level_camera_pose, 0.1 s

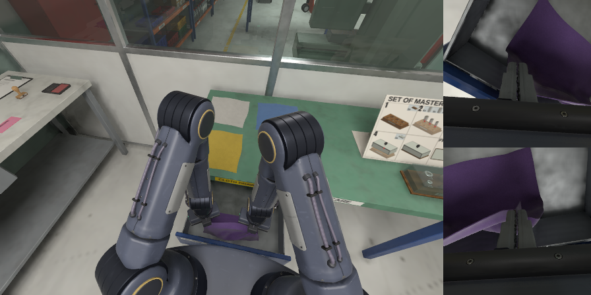R 120 787 234, 0 100 0, 95 1 -31, 2. L -66 782 256, 0 100 0, 94 0 34, 2. Base. Head 10 50. Camera 1587, 0 77 64, 100 0 0
R530697308500600500595501469002 L483696314500600500594500534002 B500500500 E500500

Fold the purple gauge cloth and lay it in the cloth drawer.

R531699311500600500595500469000 L484698317500600500594500534000
